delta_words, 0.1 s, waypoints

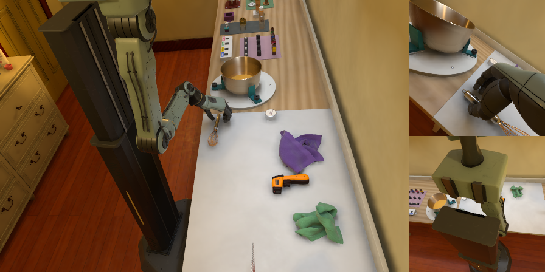R -74 1059 1211, 2 99 14, 99 -4 9, 40, tips 19 27 148, 27 87 149, 5 85 150, -16 85 146. Base. Camera 1074, -10 70 71, 99 14 0

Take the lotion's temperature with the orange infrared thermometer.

R right 2 up 57 near 4 tipaway 0 close 1t501501500i500499500m500501500r500500500 B500500500
